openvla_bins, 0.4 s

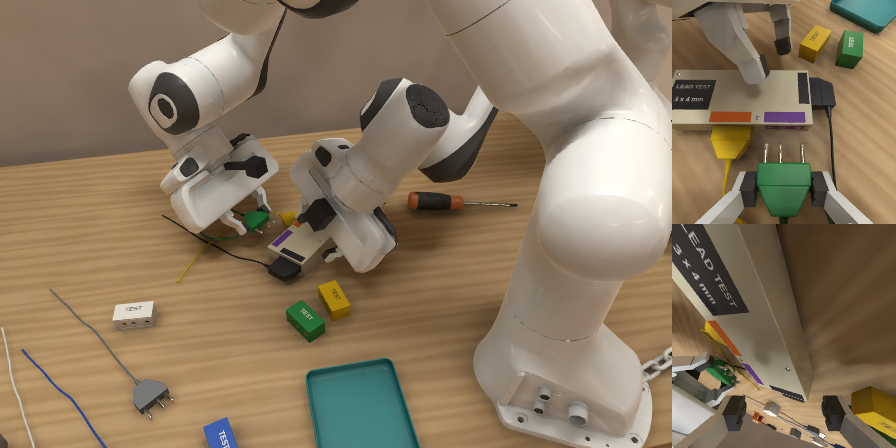R -30 17 851, -53 60 60, 55 78 -29, 64. L -141 -11 905, 57 80 18, -56 54 -63, 41. Camera 631, 0 -76 -66

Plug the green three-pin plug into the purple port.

128 129 128 128 128 128 108 130 136 133 128 128 128 100
